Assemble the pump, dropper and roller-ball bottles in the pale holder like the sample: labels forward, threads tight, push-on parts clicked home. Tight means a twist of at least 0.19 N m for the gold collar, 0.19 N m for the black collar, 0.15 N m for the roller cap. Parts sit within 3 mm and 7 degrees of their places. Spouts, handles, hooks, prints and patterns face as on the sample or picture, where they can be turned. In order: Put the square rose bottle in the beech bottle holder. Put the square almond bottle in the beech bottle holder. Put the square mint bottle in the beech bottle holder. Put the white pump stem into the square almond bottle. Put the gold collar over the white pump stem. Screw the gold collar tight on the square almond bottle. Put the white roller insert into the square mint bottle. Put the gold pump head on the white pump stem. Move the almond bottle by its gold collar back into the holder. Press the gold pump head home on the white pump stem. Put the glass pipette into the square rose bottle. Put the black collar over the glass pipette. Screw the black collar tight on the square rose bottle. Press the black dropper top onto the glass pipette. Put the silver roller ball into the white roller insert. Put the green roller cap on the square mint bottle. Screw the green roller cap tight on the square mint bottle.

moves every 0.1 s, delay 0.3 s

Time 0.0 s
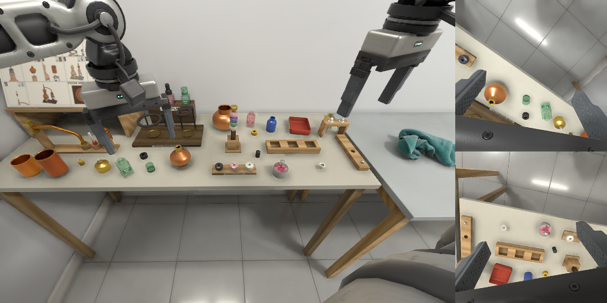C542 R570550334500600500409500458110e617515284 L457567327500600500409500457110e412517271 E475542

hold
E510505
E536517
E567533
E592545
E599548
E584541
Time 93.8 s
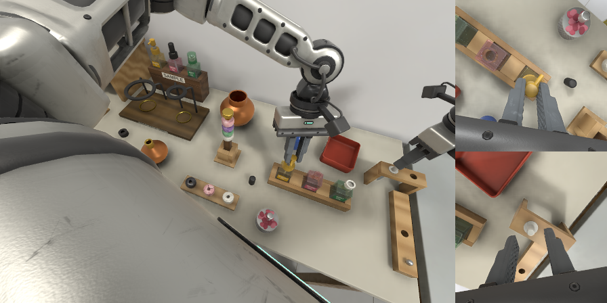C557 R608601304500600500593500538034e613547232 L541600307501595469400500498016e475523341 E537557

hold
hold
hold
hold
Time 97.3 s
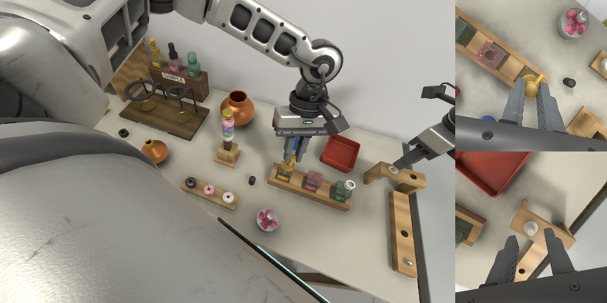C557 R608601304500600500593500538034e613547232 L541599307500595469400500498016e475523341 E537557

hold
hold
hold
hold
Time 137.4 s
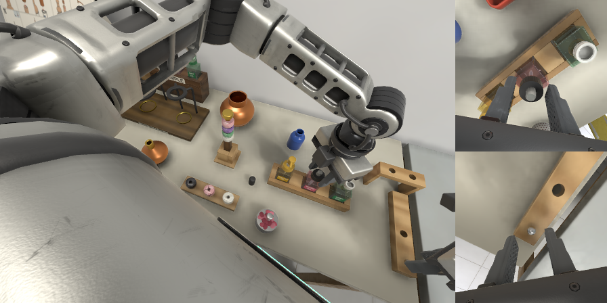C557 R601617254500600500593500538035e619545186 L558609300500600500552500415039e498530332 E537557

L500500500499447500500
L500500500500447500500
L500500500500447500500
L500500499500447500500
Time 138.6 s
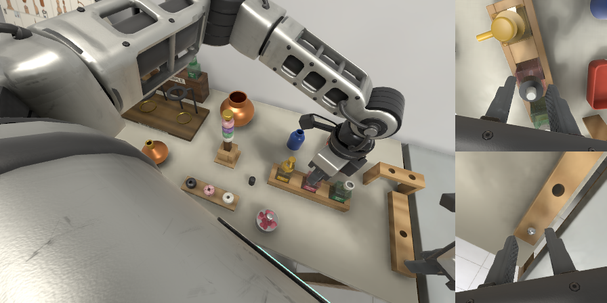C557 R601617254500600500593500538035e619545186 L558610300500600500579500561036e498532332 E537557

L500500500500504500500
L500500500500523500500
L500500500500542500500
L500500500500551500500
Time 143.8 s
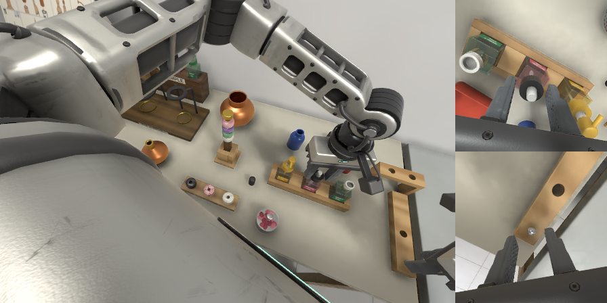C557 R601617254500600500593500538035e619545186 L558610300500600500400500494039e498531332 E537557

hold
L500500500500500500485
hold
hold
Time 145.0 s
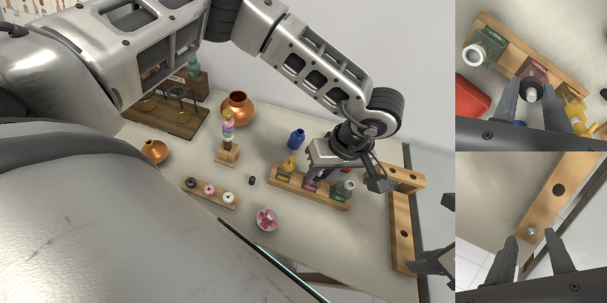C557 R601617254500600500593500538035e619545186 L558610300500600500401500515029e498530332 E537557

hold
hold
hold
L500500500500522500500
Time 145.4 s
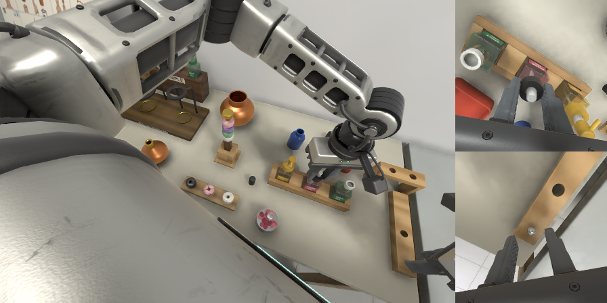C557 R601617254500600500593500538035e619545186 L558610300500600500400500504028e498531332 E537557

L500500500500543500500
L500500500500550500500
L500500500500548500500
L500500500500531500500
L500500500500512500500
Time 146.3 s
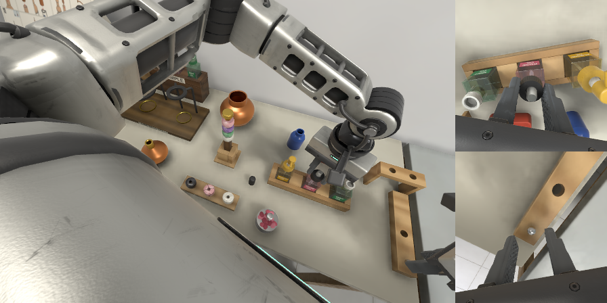C557 R601617254500600500593500538035e619545186 L558610300500600500431500573028e498531332 E537557

L500500500500519500500
hold
hold
hold
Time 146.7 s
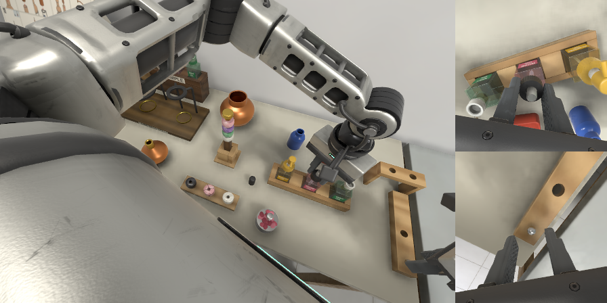C557 R601617254500600500593500538035e619545186 L558610300500600500448500586028e498531332 E537557

L500501500500501500511
hold
hold
hold
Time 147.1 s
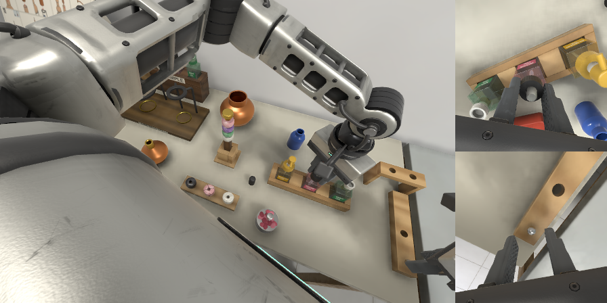C557 R601617254500600500593500538035e619545186 L558610301500600500451500587039e498531332 E537557

L499494500
Re500500500 L499484499e499487500
L494478492
L484477480500499500500
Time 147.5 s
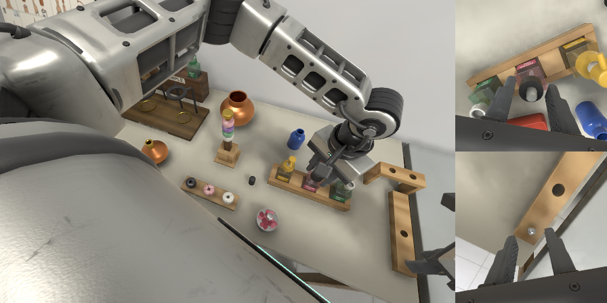C557 R601617254500600500593500538035e619545186 L558608300500600500451500587039e497531332 E537557

L474483473
L465492472500499501500
L460503480500499501500
L457512493500498500500
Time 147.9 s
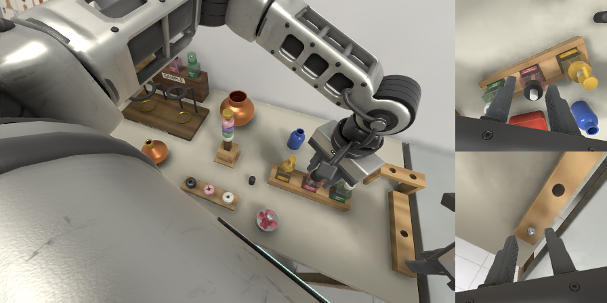C557 R601617254500600500593500538035e619545186 L549600292500600500450500587039e495524333 E537557

L458519506
L462523517
L468524525500499501500
L473524530
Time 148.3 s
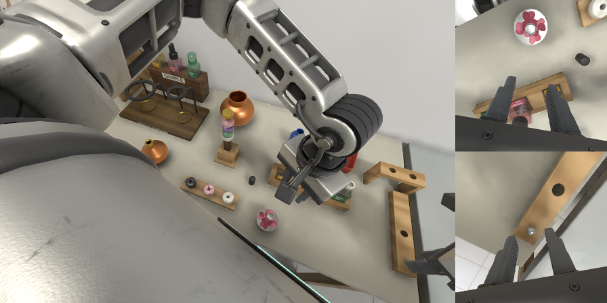C557 R601617254500600500593500538035e619545186 L531606290500600500449500586039e486524338 E537557

L479520528500499500500e470505506
L486515522
L493508514
hold
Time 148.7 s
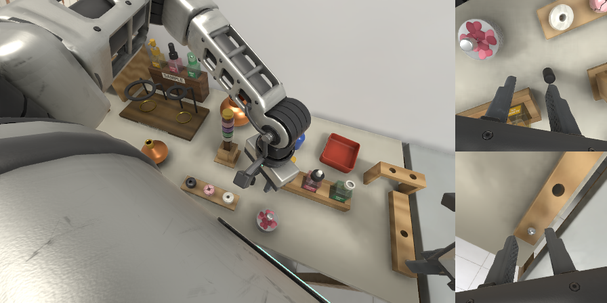C557 R601616254500600500593500538035e619545186 L521615302500600500447500585039e471528342 E537557

hold
L500500500
hold
L500504500
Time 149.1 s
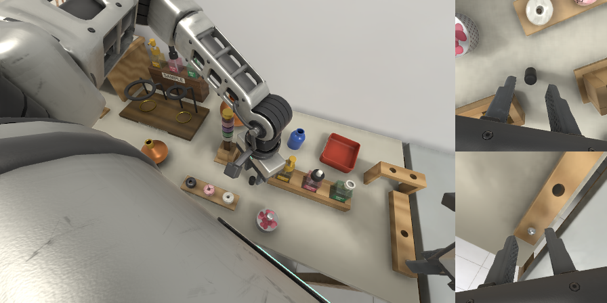C557 R601616254500600500593500538035e619545186 L519616305500600500447500585039e468528343 E537557

L500510499
L500516499
L500519500
L500517500
L501511500499500500500
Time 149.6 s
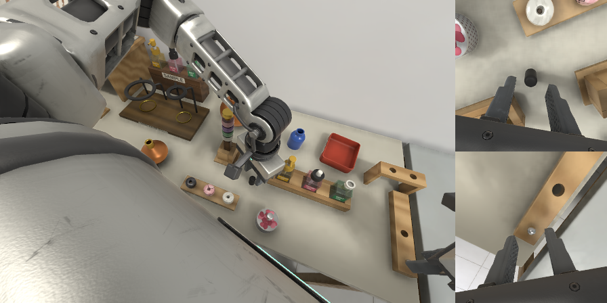C557 R601616254500600500593500538035e619545186 L519620305500600500447500585039e469531342 E537557

L500505500
L500502500
hold
L500500500
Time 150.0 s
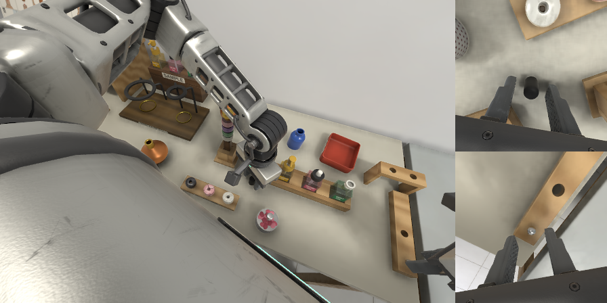C557 R601616254500600500593500538035e619545186 L519626305500600499447500585039e470534342 E537557

L500500500500500500470
hold
hold
hold
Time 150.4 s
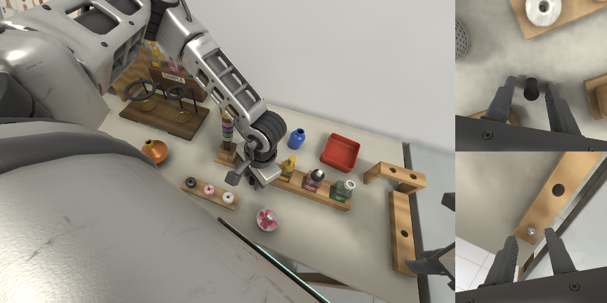C557 R601616254500600500593500538035e619545186 L519626305500600499447500585034e470535342 E537557

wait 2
L500489499
L502479496
L508472485
L515470473
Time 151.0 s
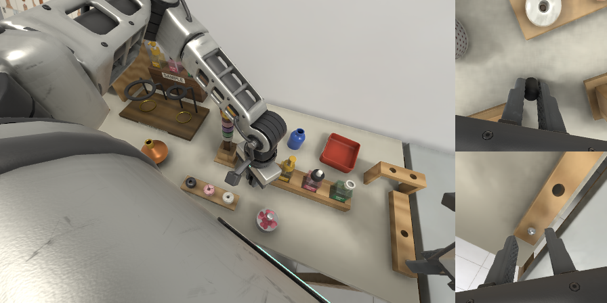C557 R601616254500600500593500538035e619545186 L519626304500600499447500585017e469534342 E537557

L522470468
L526472470e536486490
L532472478500499500500
L536471487
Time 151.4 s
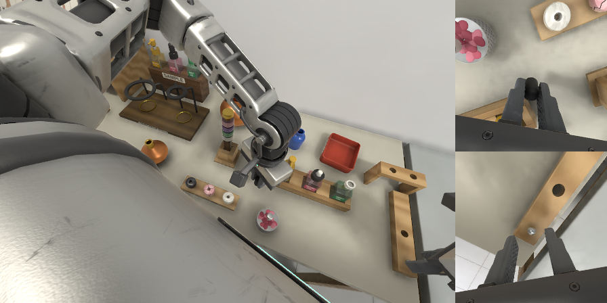C557 R601616254500600500593500538035e619545186 L524613296500600500447500585017e478528341 E537557

L540474499
L542480510
L541490520
L536498526
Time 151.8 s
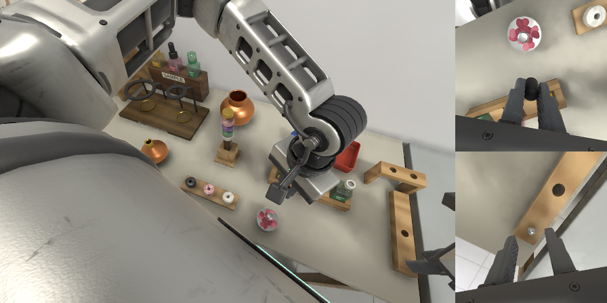C557 R601616254500600500593500538035e619545186 L538600288500600500447500585017e491522336 E537557

L525502523
L515503516
L508502509
L504501505
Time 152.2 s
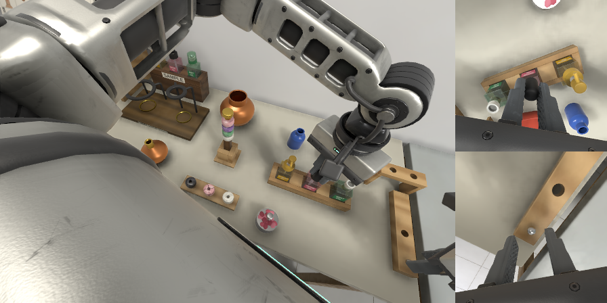C557 R601616254500600500593500538035e619545186 L556597298499600499446500584017e496523333 E537557

L501501502
L500501501
hold
hold
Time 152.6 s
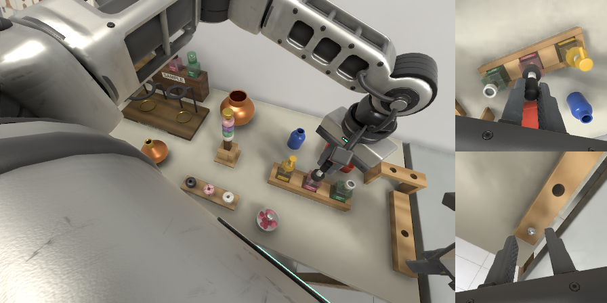C557 R601616254500600500593500538035e619545186 L558597301500600500447500585017e496524333 E537557

hold
L499501500
L499503500
L499505500
L500506500
L500506500
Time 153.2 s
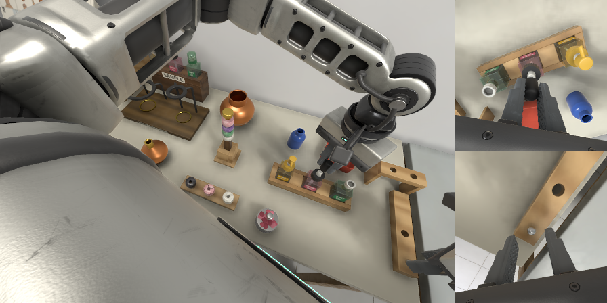C557 R601616254500600500593500538035e619545186 L558598301500600500447500585017e496524333 E537557

L500505500501498500500
L500504500501491500500
L500503499500484500500
L500503500500482500500
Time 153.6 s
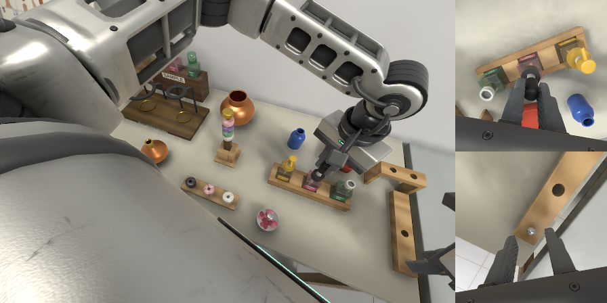C557 R601616254500600500593500538035e619545186 L558600301500600500446500584017e496525333 E537557

L500504500500484500500
L500505500500491500500
L500505500
L500506500
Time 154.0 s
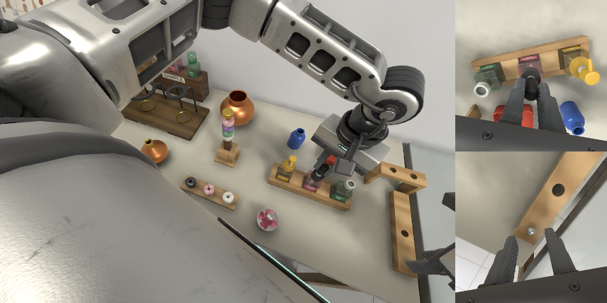C557 R601616254500600500593500538035e619545186 L558602301500600500427500568017e497526333 E537557

L500507500
L500509500e502502499
L500512500e502503499
L499514500
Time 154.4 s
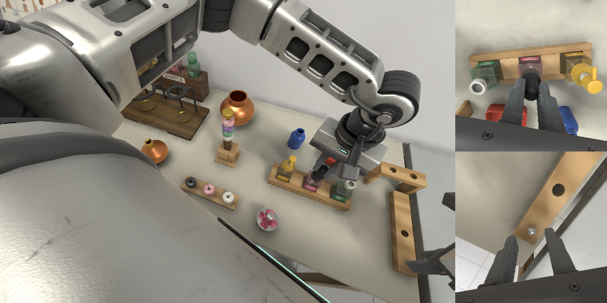C557 R601616254500600500593500538035e619545186 L558603301500600500425500567017e497527333 E537557

L499516500
L501501501
L500501501
hold
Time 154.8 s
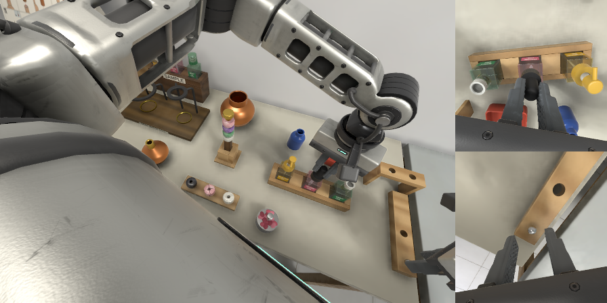C557 R601617254500600500593500538035e619545187 L558604301500600501425500567017e498527333 E537557

hold
hold
L500501500500500500500
L499502500
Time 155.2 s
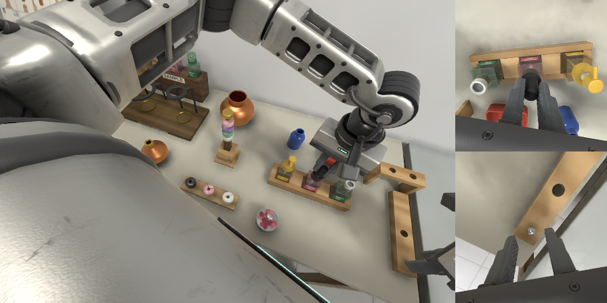C557 R601617254500600500593500538035e619545186 L558604301500600500425500567017e497527333 E537557

L499505500
L499510500
L499513500
L499516500
L499518500
L498520500
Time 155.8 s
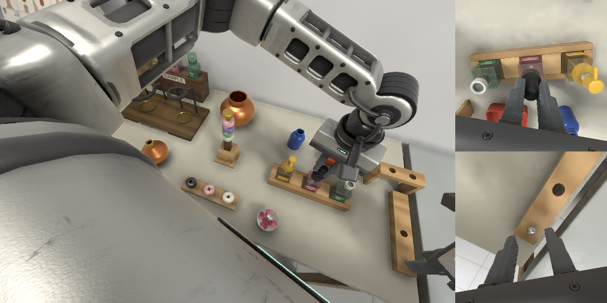C557 R601617254500600500593500538035e619545186 L558604301500600501425500566017e498527333 E537557

L499520500
hold
hold
R502509501 L499511500
R502517501 L499503500499500501511
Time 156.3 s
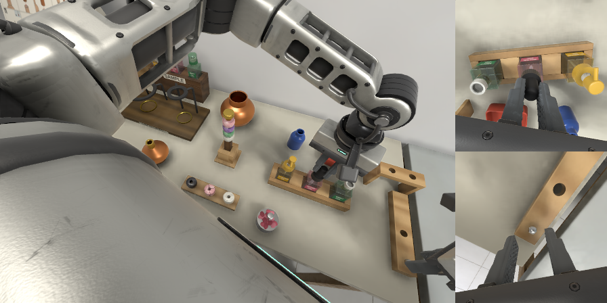C557 R601617254500600500593500538035e619545187 L559604301500600501425500566017e498527333 E537557

R501517501 L499502500
R500511500500500500473 L499500500
L500492500
R500502500 L500485500
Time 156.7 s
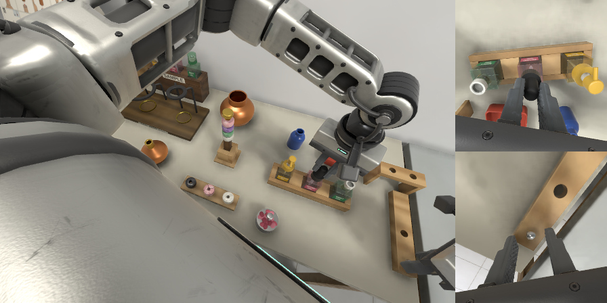C557 R601622254500600500593500538030e618547187 L557604300499600500425500566028e497527332 E537557

L500484500
L500487500
R500501500500500500497 L501492500
R500501500500500500497
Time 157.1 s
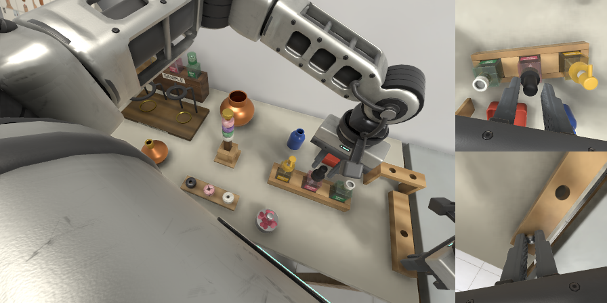C557 R601623254500600500593500538011e618548187 L558599301500600500425500566028e496525333 E537557

R500501500500500500497
R500501500500500500497
R500499500500500500497 L499500502500499500500
R499489501500500500497 L493496509500494500500
R497478504500500500497 L487491518500488500500
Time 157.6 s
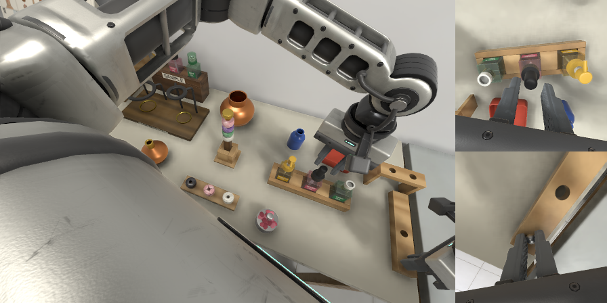C557 R601623254500600500593500538011e618547187 L558597300500600500425500566028e496524333 E537557

R488474517500500500497 L479485528500481499500
R479474531500500500497 L474481535500476500500
R474475538500500500497 L470480538500474500500
R473475539500500500497 L468480538500474500500e459486509
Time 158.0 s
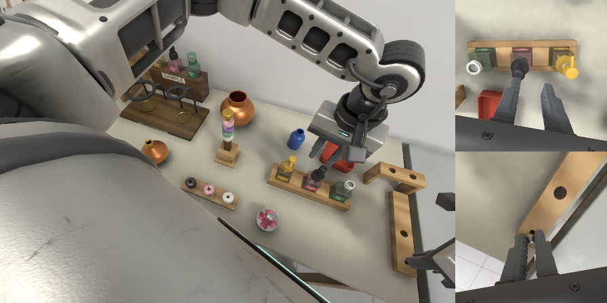C557 R599615257500600500593500538011e619546190 L552594308500600500415500553028e488521337 E537557

R473476539500500500497 L465482536500473500500
R473477540500500500497 L462484534500473501500
R472484541500500500497e490497551 L460487532500473501500
R472492540500500500497 L458489529500473500523
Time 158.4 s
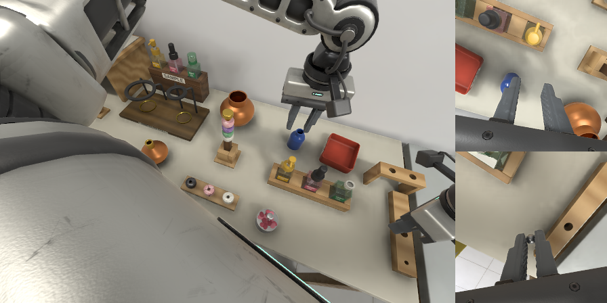C557 R588605274500600500593500538011e619548209 L539585324501600500401501515028e469516341 E537557

R479499531500500500497 L455492526500474500500
R486503519501500500497 L454494524500474501500
R493503510501500500504 L452496521500473501500e452501489
R497502505 L451498518500473500500
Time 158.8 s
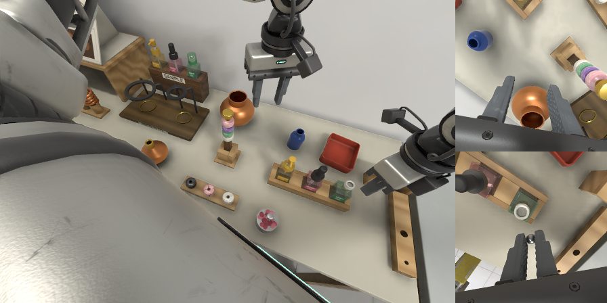C557 R577600290500600499593500538011e614547229 L520580337501600500403501475051e449515341 E537557

R499501503 L449501514500474500500
R499501501 L448504511500474501500
L448506509500474501500
L449508507500473501500
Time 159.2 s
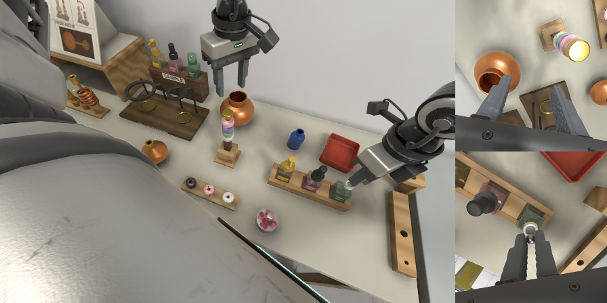C557 R575601294500600500593500538011e613548232 L496579346501600500425500434051e427518335 E537557

L449512503500473501500
L449514500500474500500
L450517497500474500500
L452519494500473501500
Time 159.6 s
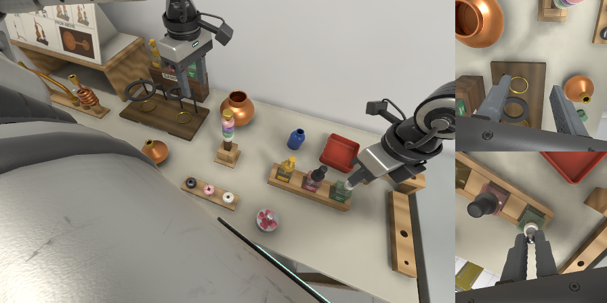C557 R574601294500600500593500538011e613548232 L476583348500600500452500412051e408527323 E537557

L453522490500473501500e474522458
L455524488501474500500
L457526485500474500500
L458528482500474501500e485515454
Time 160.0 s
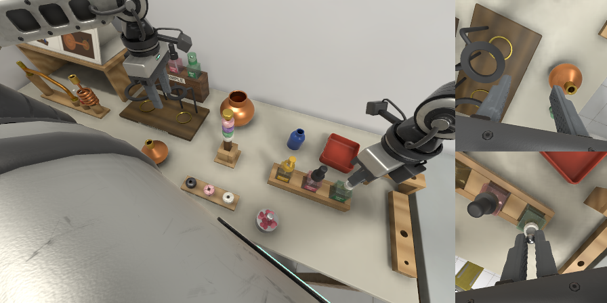C557 R574601293500600500593500538011e613548232 L454591346500600500491500400051e395536306 E537557

L461529480500473501500e489513455
L463530479500473500500e492509456
L464531479500474500500e495509457
L466529479500475500500e498508460
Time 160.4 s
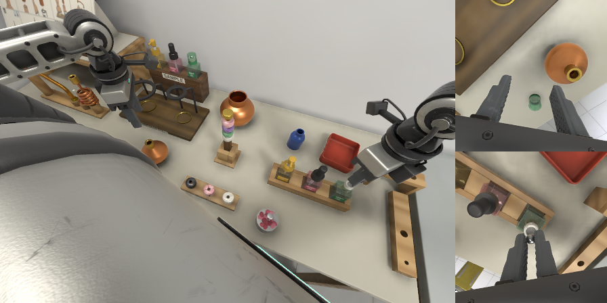C557 R574601294500600500593500538011e613548232 L436603338500600500531500405051e388543286 E537557

L473523483500480500500
L481516489500487500500e499497483
L490508495500494501500
hold
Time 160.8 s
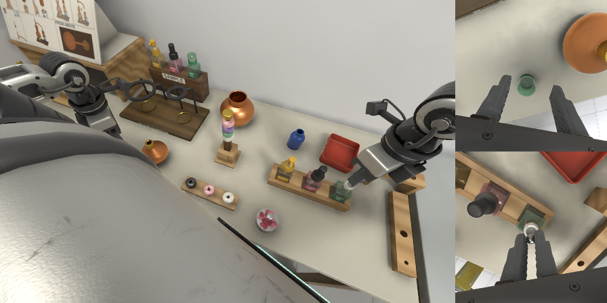C557 R575601294500600500593500538011e613548232 L422615330500600500563500422051e386546269 E537557

L501499500500500500500
L501500500
hold
R500501500
R500502500
